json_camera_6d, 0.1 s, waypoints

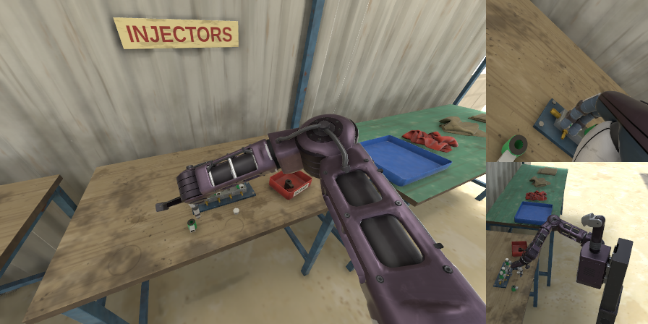R -145 141 536, 0 81 59, -33 -55 77, 50, tips 12 8 104, 20 70 106, 6 71 105, -8 34 56, -18 33 50. Base. Camera 1389, 0 -81 -59
{"arm": {"position": [-0.145, 0.141, 0.536], "rotation": [-0.945, 0.193, -0.263, -0.326, -0.555, 0.765], "gripper": 0.050, "thumb": [0.012, 0.008, 0.104], "index": [0.020, 0.070, 0.106], "middle": [0.006, 0.071, 0.105], "ring": [-0.008, 0.034, 0.056], "little": [-0.018, 0.033, 0.050]}, "base": [0.000, 0.000, 0.000]}

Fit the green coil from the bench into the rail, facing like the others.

{"arm": {"position": [-0.172, 0.172, 0.546], "rotation": [-0.935, 0.206, -0.290, -0.356, -0.549, 0.756], "gripper": 0.051, "thumb": [0.012, 0.007, 0.104], "index": [0.020, 0.070, 0.106], "middle": [0.006, 0.071, 0.105], "ring": [-0.009, 0.034, 0.056], "little": [-0.017, 0.033, 0.050]}, "base": [0.000, 0.000, 0.000]}
